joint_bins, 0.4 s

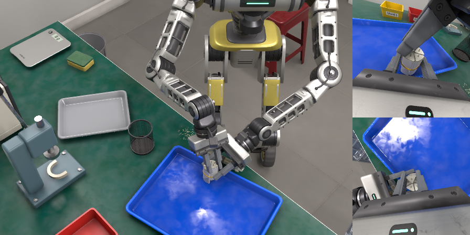R joints 52 23 -41 79 -134 84 4, 598 -150 835, 37 21 -91, 48 -88 -1, 24. L joints 58 5 -84 59 -135 6 15, 581 -157 795, 54 -77 -34, -82 -57 0, 50. Torso joints 348. Camera 1368 -216 1936, -66 -4 -75, -3 100 -3

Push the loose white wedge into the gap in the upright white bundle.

128 128 128 128 128 128 128 91 128 128 128 128 128 128 128 107 128
